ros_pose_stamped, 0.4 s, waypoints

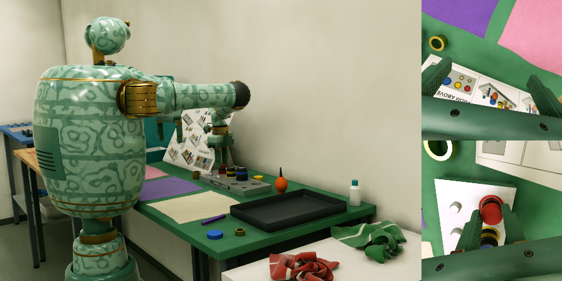R 507 -109 909, 0 0 -100, 99 13 0, 29. L 431 108 1004, 1 -1 -100, 0 100 -1, 110. Base. Camera -801 -1448 1336, 67 72 -17, 72 -69 -5
right_pose: {position: {x: 0.5065, y: -0.1094, z: 0.9091}, orientation: {x: -0.660, y: -0.751, z: -0.001, w: 0.001}}
right_gripper: {position: 0.0291}
left_pose: {position: {x: 0.4308, y: 0.1082, z: 1.0038}, orientation: {x: 0.000, y: 1.000, z: -0.003, w: 0.003}}
left_gripper: {position: 0.1100}
base: {forward: 0.0000, left: 0.0000, turn_left: 0.000}

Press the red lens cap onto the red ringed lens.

right_pose: {position: {x: 0.5065, y: -0.1090, z: 0.9044}, orientation: {x: -0.660, y: -0.751, z: -0.001, w: 0.001}}
right_gripper: {position: 0.0193}
left_pose: {position: {x: 0.4313, y: 0.1082, z: 1.0037}, orientation: {x: 0.000, y: 1.000, z: 0.000, w: -0.001}}
base: {forward: 0.0002, left: 0.0001, turn_left: 0.000}
